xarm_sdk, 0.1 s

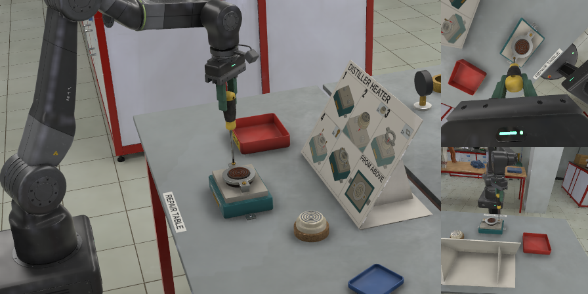R 561 131 253, -1 2 -100, -78 -63 -1, 31. Base. Camera 162 -1527 1007, 19 87 -46, 96 -25 -7
arm.set_servo_cartesian([560.6, 131.5, 252.8, -179.6, 1.0, -50.9])
arm.set_gripper_position(239)
base.move(0.0, 0.0, 0.0)

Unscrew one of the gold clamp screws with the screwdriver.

arm.set_servo_cartesian([559.4, 130.4, 250.2, -179.8, 0.8, -21.9])
arm.set_gripper_position(0)
base.move(0.0, 0.1, 0.0)
